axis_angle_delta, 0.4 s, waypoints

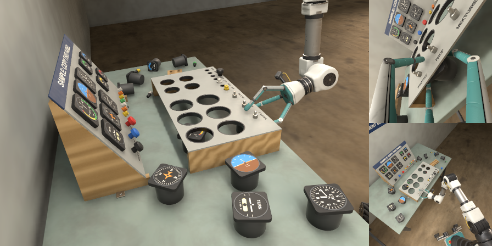R 261 -791 875, 55 -78 -29, -17 24 -96, 64, tips 0 -25 195, 42 16 199, -43 17 199. Base. Camera 1128 -684 1392, -79 -31 -53, -32 94 -8

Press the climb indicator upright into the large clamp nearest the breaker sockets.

position: -2.3 3.3 0.2; rotation: -0.87 -0.46 0.15 0.2; gripper: 5.8; thumb: 0.0 -0.3 0.2; index: -1.2 0.2 -0.1; middle: 1.2 0.1 -0.1
base: 0.0 0.0 0.0
